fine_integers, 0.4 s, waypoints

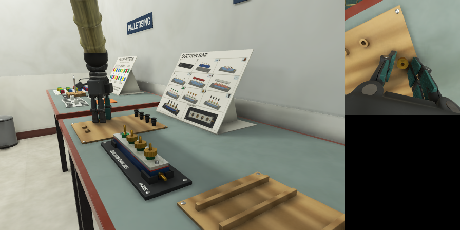R 707 193 806, 0 0 -100, 70 72 0, 40. Camera 422 -679 1019, 57 79 -24, 81 -59 -2
70669,19320,80581,-11782,-29121,-43,4035

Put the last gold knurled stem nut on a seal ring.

70676,19309,80652,-11788,-29124,-43,33
